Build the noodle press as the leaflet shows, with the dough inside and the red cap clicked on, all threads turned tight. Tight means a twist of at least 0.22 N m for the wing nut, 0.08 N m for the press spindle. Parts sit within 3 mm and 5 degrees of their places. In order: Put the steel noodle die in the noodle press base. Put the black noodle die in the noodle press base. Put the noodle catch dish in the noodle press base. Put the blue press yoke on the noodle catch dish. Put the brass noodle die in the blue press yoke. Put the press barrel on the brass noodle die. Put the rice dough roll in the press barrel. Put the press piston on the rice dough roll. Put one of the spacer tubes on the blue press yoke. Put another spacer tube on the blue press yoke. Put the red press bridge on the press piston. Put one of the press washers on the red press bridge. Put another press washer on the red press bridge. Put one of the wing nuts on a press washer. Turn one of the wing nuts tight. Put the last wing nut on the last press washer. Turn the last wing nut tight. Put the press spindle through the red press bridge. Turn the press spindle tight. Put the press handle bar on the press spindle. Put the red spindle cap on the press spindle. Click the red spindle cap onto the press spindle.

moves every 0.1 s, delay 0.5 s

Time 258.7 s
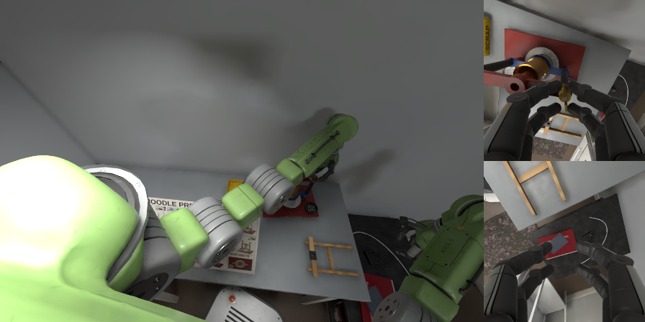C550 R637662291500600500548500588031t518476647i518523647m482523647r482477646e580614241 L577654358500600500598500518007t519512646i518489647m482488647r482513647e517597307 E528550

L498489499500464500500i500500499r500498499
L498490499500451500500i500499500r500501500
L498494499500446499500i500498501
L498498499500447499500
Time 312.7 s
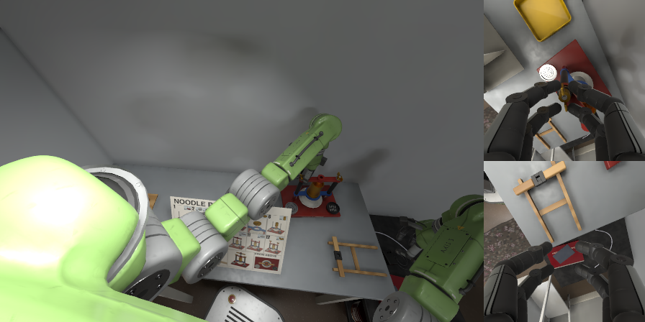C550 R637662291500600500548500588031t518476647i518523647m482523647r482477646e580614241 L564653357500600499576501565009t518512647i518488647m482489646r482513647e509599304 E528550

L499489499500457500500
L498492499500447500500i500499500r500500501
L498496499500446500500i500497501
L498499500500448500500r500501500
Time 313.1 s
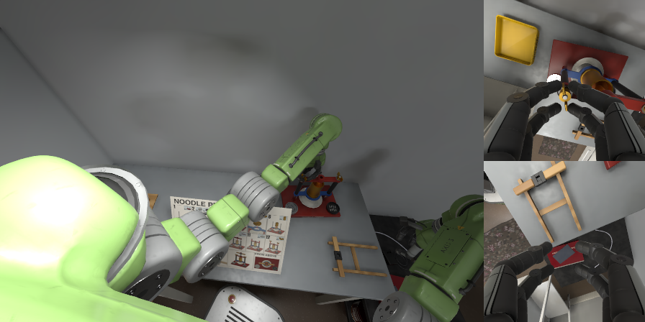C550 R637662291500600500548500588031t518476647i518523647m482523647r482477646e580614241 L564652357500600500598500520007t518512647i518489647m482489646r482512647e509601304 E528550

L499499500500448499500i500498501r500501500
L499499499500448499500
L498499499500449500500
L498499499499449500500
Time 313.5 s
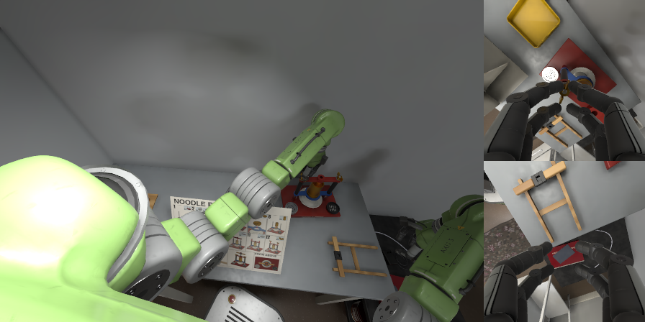C550 R637662291500600500548500588031t518476647i518523647m482523647r482477646e580614241 L564649357500600500563500577006t518512647i518490645m482489646r482511647e509596304 E528550

L498499500500449500500
L498499500500449500500
L499500499500449500500
L499499499500448500500
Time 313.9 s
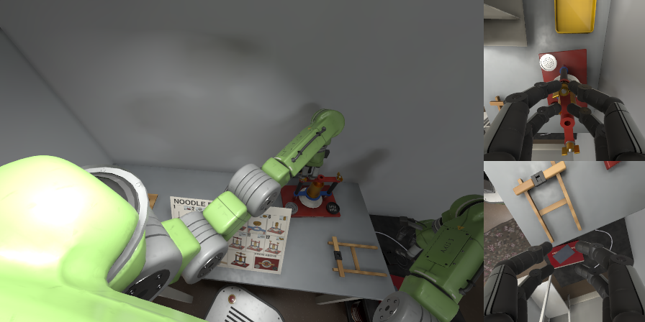C550 R637662291500600500548500588031t518476647i518523647m482523647r482477646e580614241 L564649357500600500494500600008t518512647i518488646m482489646r482512647e508592304 E528550

L498500499500448500500
L498500499500448499500
L498503499500447499500
L498506499500457500500
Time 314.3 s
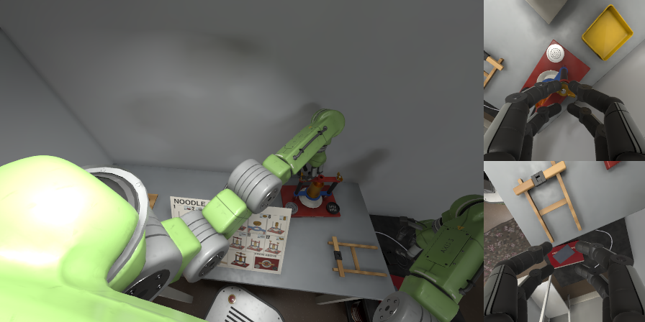C550 R637662291500600500548500588031t518476647i518523647m482523647r482477646e580614241 L564649357500600500428500569008t518512647i518488646m482489646r482512647e508587304 E528550

L498510500500478500500
L499510500500506500500
L498506499500533500500
L498501499500550500500
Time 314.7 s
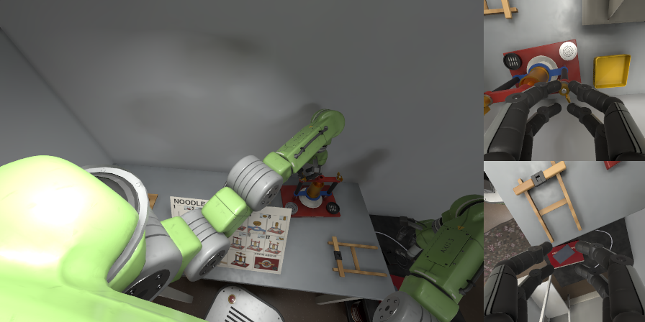C550 R637662291500600500548500588031t518476647i518523647m482523647r482477646e580614241 L564650357500600500400500501008t518512647i518488646m482489646r482512647e508585304 E528550

L498500499500555500500
L498499499500556500500i500502500r500499500
L498499499500556500500
L498499499500556500500i500503499r500498499
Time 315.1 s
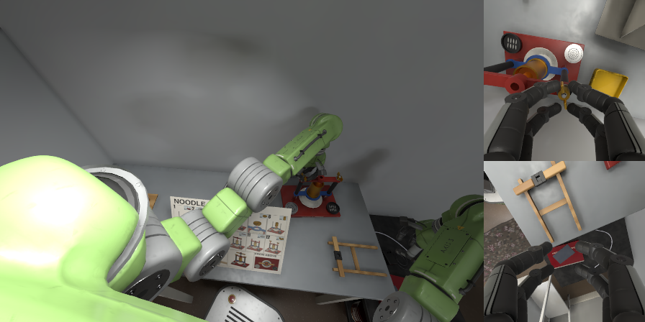C550 R637662291500600500548500588031t518476647i518523647m482523647r482477646e580614241 L564653357500600500400500502010t518512647i518487647m482489646r482513647e508588304 E528550

L498500499500556500500i500504499
L498500499500556500500
L498499499500556500500i500504499
L498499500500556499500
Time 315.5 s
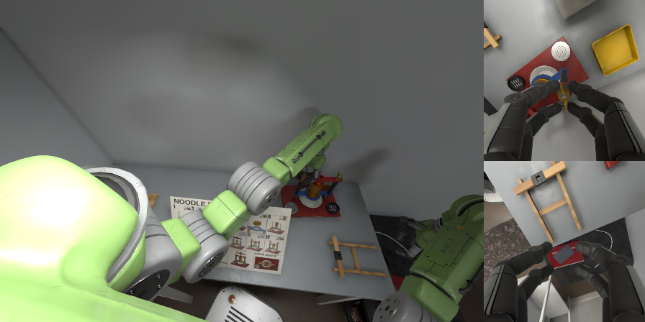C550 R637662291500600500548500588031t518476647i518523647m482523647r482477646e580614241 L564653357500600500432500573011t518512647i518486647m482489646r482513647e508592304 E528550

L498499500500556499500r500498500
L498499500500556500500
L499499499501556500500
L499499499501556500500i500503498
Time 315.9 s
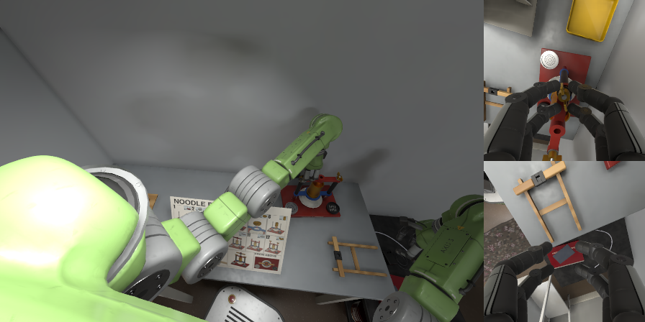C550 R637662291500600500548500588031t518476647i518523647m482523647r482477646e580614241 L564653357499600500506500600009t518512647i518487647m482489646r482513647e508595304 E528550

L499500499500556500500r500497499
L498499499500544500500
L498499499500523499500
Le504521505
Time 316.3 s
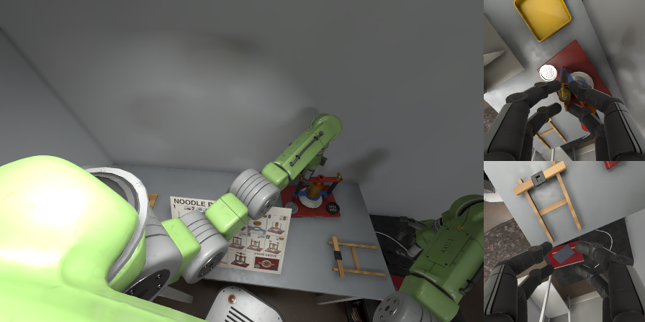C550 R637662291500600500548500588031t518476647i518523647m482523647r482477646e580614241 L564653357500600500576500565009t518512647i518488647m482489646r482513647e509599304 E528550

L499499499500500500500i500501500
hold
hold
L498495499500492500500i500501500
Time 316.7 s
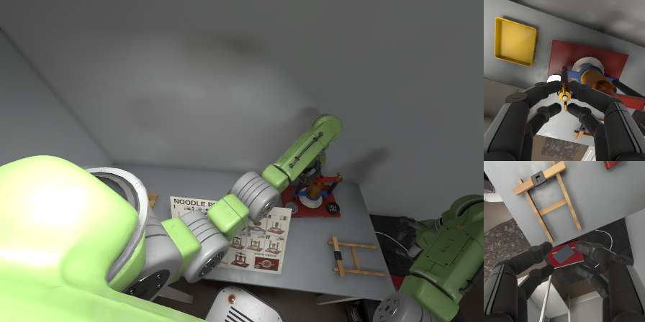C550 R637662291500600500548500588031t518476647i518523647m482523647r482477646e580614241 L564653357500600500599500511007t518512647i518489646m482489646r482512647e508602304 E528550

L498490499500481500500
L498488500500465500500i500500501r500498499
L498490500500452500500i500499501r500501500
L498494500500446500500
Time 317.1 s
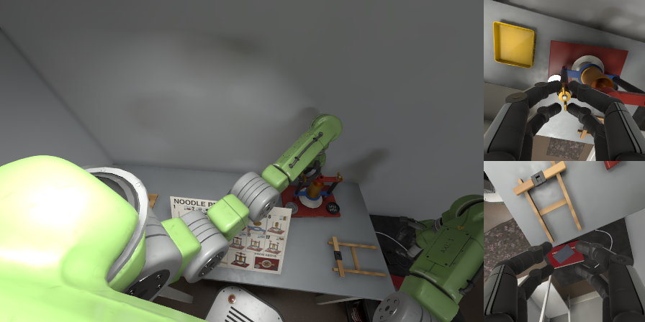C550 R637662291500600500548500588031t518476647i518523647m482523647r482477646e580614241 L565653357500600500599500510008t518512647i518489646m482489646r482512647e509602304 E528550

L498498499500447500500i500499500
L498499499500448500500
L499499499500449499500
L499499499500448499500
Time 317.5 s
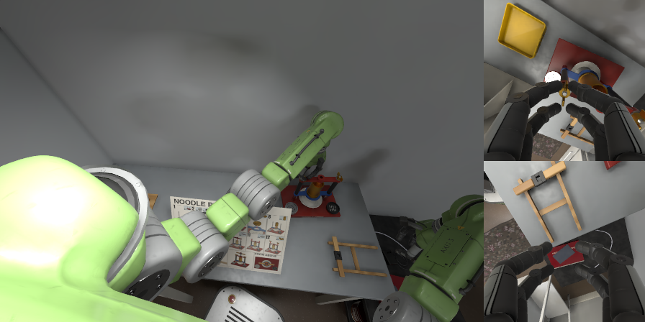C550 R637662291500600500548500588031t518476647i518523647m482523647r482477646e580614241 L564649357500600500585500553008t518512647i518489647m482489646r482510646e509597304 E528550

L498499500500448500500
L498499500500448500500
L499499499500449500500
L499499499500449500500
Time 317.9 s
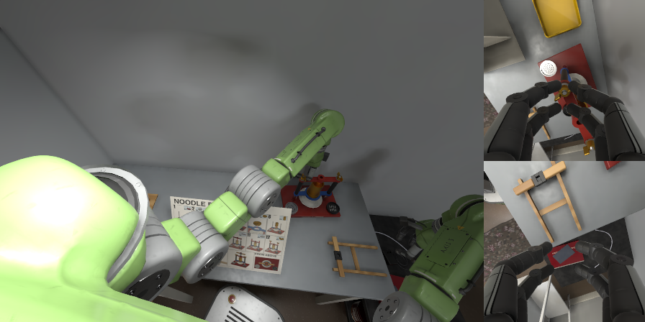C550 R637662291500600500548500588031t518476647i518523647m482523647r482477646e580614241 L564649357500600500525500597008t518512647i518488647m482489646r482511646e508593304 E528550

L498499499500449500500
L498499499500448499500
L498500499500448499500
L498502500499447500500
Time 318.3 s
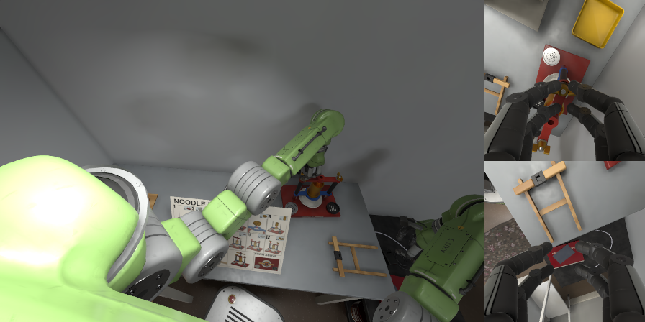C550 R637662291500600500548500588031t518476647i518523647m482523647r482477646e580614241 L564649357500600500452500588008t518512647i518488647m482489646r482511646e508589304 E528550

L499504500499449500500
L499508499500467500500
L498511499500491500500
L498508499500520500500
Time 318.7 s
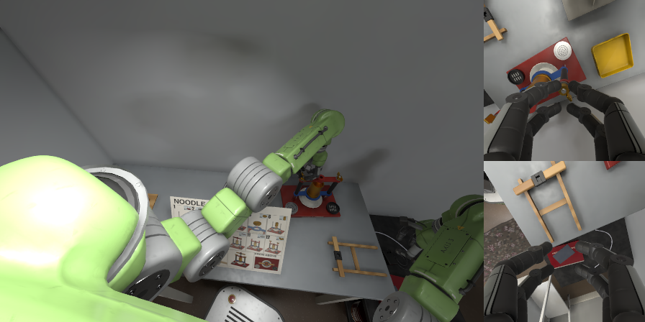C550 R637662291500600500548500588031t518476647i518523647m482523647r482477646e580614241 L564649357500600500405500532008t518512647i518488647m482489646r482511646e508585304 E528550

L498502500501543499500
L498500499501553499500
L498500499500555500500
L498500499500556501500i500502499
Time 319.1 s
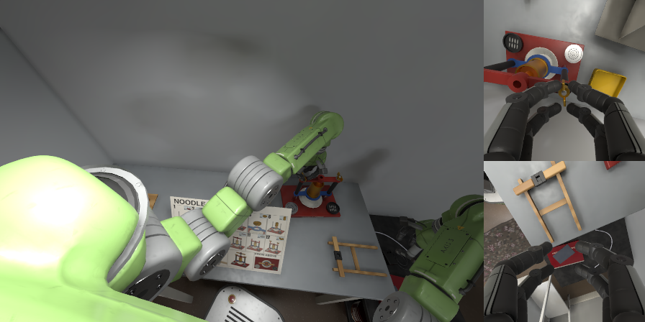C550 R637662291500600500548500588031t518476647i518523647m482523647r482477646e580614241 L564653357500600500401499485008t518512647i518488647m482489646r482511646e508586304 E528550

L498500499500556500500
L498500499500555500500i500503499
L498499499500555500500i500503499
L498499499500555500500
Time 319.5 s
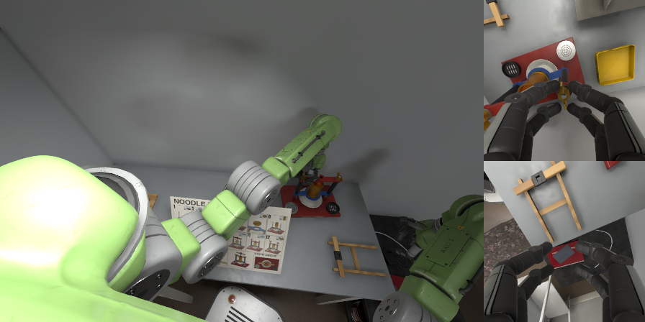C550 R637662291500600500548500588031t518476647i518523647m482523647r482477646e580614241 L564653357500600500414500551010t518512647i518486647m482489646r482512647e508590304 E528550

L498499500500556500500i500504499
L498499500500556499500
L499499500500555499500
L499499499501556500500
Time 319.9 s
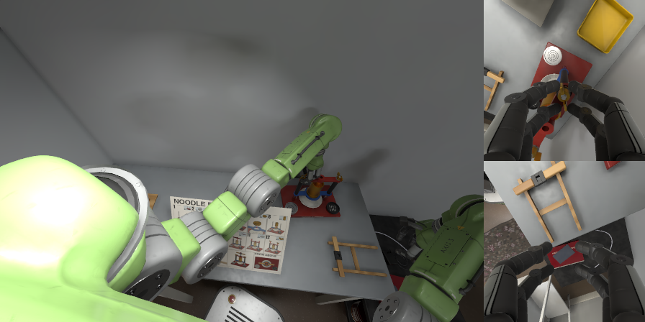C550 R637662291500600500548500588031t518476647i518523647m482523647r482477646e580614241 L564654357500600500477500597010t518512647i518487647m482489646r482512647e508594304 E528550

L499499499501555500500r500498500
L498500499500556500500
L498499499500550500500i500503499
L498494499500523500500
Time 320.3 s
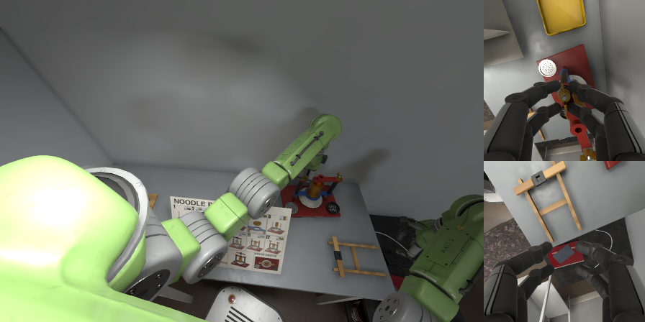C550 R637662291500600500548500588031t518476647i518523647m482523647r482477646e580614241 L564653357500600499554501584009t518512647i518487647m482489646r482513647e508598304 E528550

L498490499500492500500r500497499
L499488500500466499500
L498491499500451500500i500500499r500499499
L498494499500446500500i500498501
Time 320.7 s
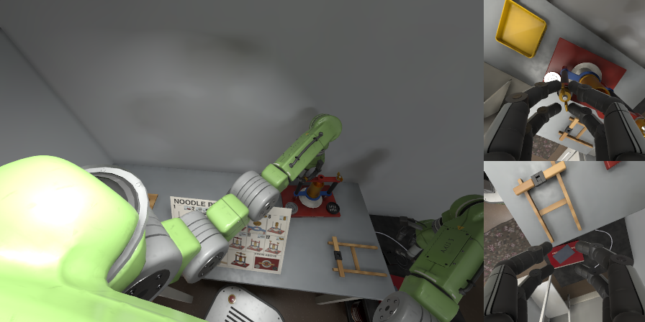C550 R637662291500600500548500588031t518476647i518523647m482523647r482477646e580614241 L564653357500600500597500522008t518512647i518488647m482489646r482513647e509601304 E528550

L499497499500446500500r500501500
L499499500500448500500i500498501
L499500500500449500500
L498499499500448500500
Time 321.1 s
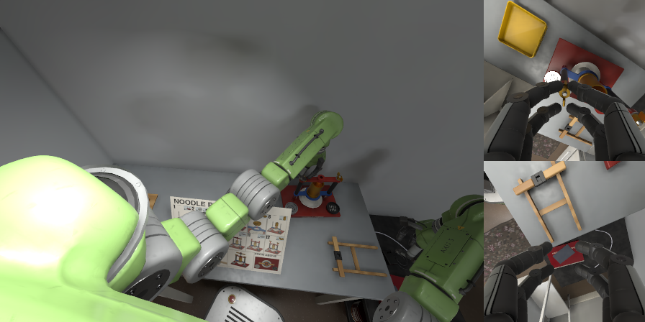C550 R637662291500600500548500588031t518476647i518523647m482523647r482477646e580614241 L564650357500600500583500556006t518512647i518490646m482489646r482511646e509597304 E528550

L498499499500448499500
L498499499500449500500
L498500499500449500500
L499499499500449500500
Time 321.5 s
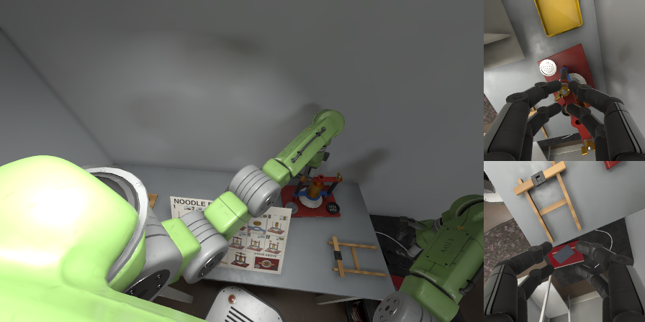C550 R637662291500600500548500588031t518476647i518523647m482523647r482477646e580614241 L564649357500600500522500598008t518512647i518488647m482489646r482511646e508593304 E528550

L498500499500448500500
L499499500500449499500
L498500500500449499500
L498501499500447500500
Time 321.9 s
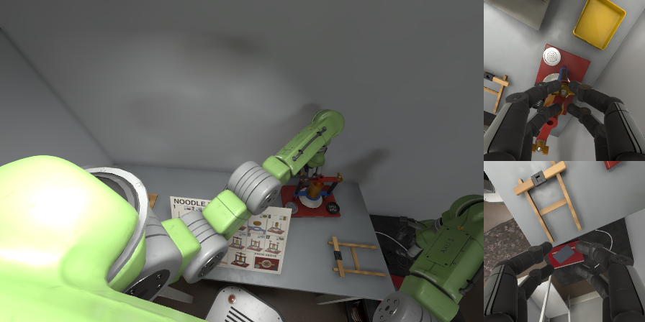C550 R637662291500600500548500588031t518476647i518523647m482523647r482477646e580614241 L564649357500600500450500586009t518512647i518488647m482489646r482511646e508589304 E528550

L498504499499448500500
L499508499500467500500
L499511500500491500500
L498508499500520500500
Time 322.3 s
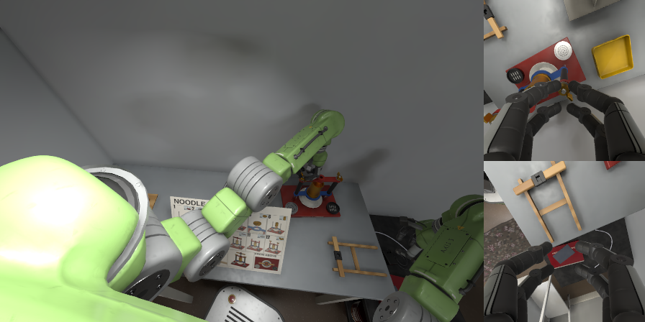C550 R637662291500600500548500588031t518476647i518523647m482523647r482477646e580614241 L564649357500600500405500530009t518512647i518488647m482489646r482511646e508585304 E528550

L498503499500543499500
L498500499500554499500
L498500499500556500500
L498499499501556500500i500502499
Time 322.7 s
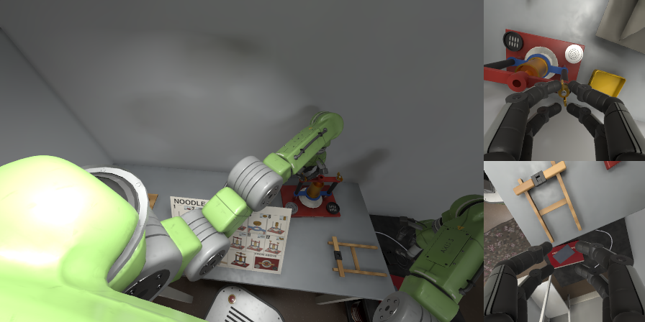C550 R637662291500600500548500588031t518476647i518523647m482523647r482477646e580614241 L564653357499600500402499483009t518512647i518487647m482489646r482512647e508586304 E528550

L498500499501557500500i500503499
L498500499500556500500
L498500499500556500500i500504499
L498499500500556500500
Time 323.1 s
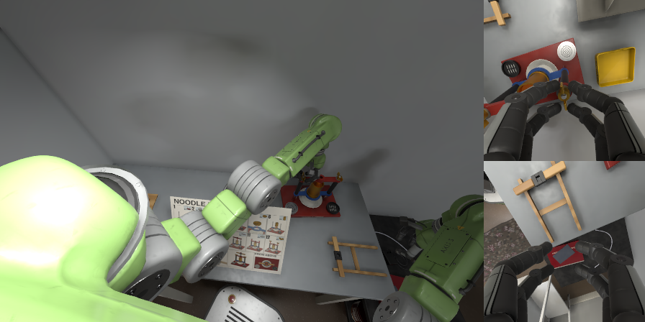C550 R637662291500600500548500588031t518476647i518523647m482523647r482477646e580614241 L564653357500600500413500549010t518512647i518486647m482489646r482513647e508590304 E528550

L498499500500556500500
L498499500500555500500r500498500
L498499500501556500500i500504499
L499499499501556500500
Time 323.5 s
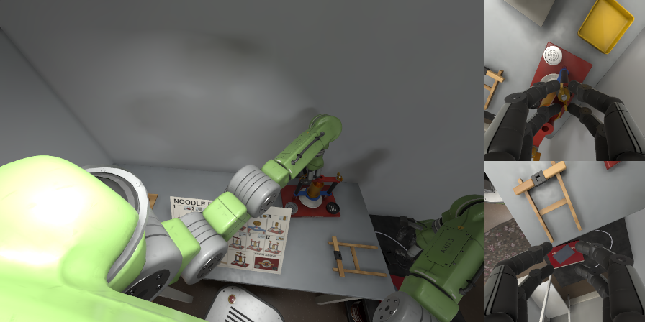C550 R637662291500600500548500588031t518476647i518523647m482523647r482477646e580614241 L564654357500600500476500597010t518512647i518487647m482489646r482513647e508594304 E528550

L499499499500556500500r500498499
L499499499500556500500
L498499499500552499500
L498499499500534499500i500502499
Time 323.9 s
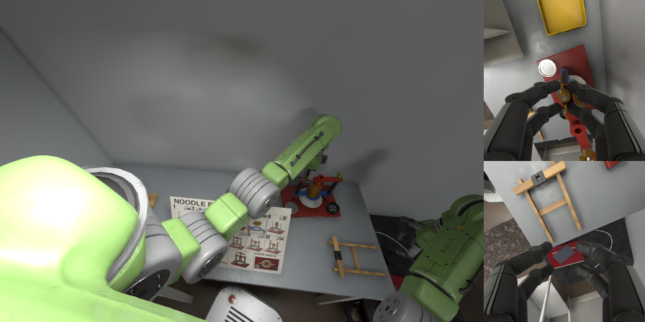C550 R637662291500600500548500588031t518476647i518523647m482523647r482477646e580614241 L564654357500600500553500585009t518512647i518487647m482489646r482513647e508598304 E528550

L498499499500513500500
hold
Li500501499r500497499
L499498499
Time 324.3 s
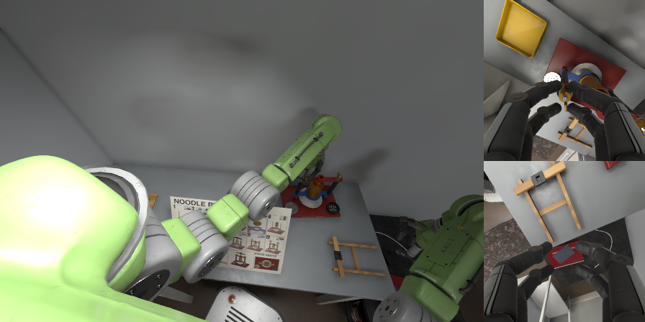C550 R637662291500600500548500588031t518476647i518523647m482523647r482477646e580614241 L564654357500600500598500522008t518512647i518489647m482489646r482513647e508601304 E528550

L499491499500495500500
L499484499500488500500
L498486499500472500500r500497499
L498493499500456500500i500499501r500501500
L498498500500447500500
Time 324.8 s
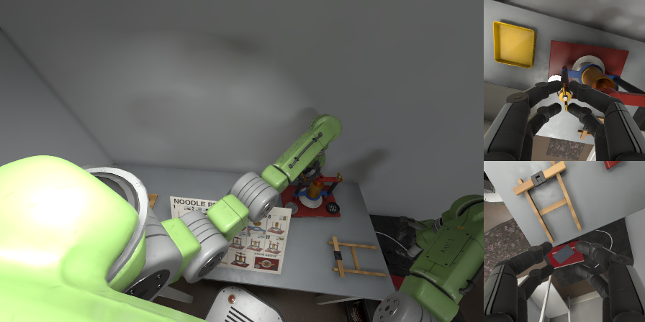C550 R637662291500600500548500588031t518476647i518523647m482523647r482477646e580614241 L564654357500600500599500511007t518512647i518489646m482489646r482513647e509602304 E528550

L499499500500444499500
L498499500500442499500i500499500
L498499499500442500500
L498499499500442500500
